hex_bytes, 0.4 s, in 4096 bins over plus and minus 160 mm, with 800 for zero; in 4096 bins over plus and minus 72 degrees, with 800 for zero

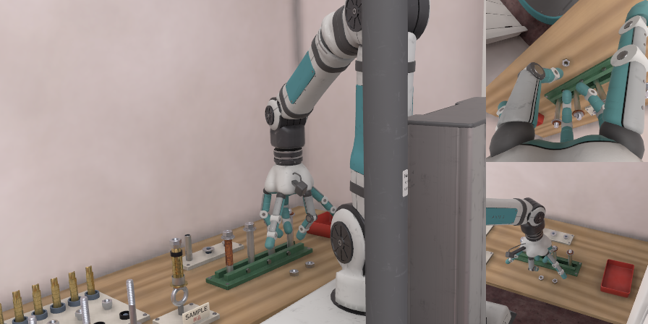R 80 418 1259, 0 100 1, -72 -1 70, 33, tips 0 -24 146, 108 -35 134, 15 20 146, -14 20 146, -112 -37 129. Camera 1337, -1 20 98, 100 5 0

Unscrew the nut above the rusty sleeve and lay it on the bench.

8F38CC6827F9803A43CBD8008008008177FE7E9800800800800800800800800800
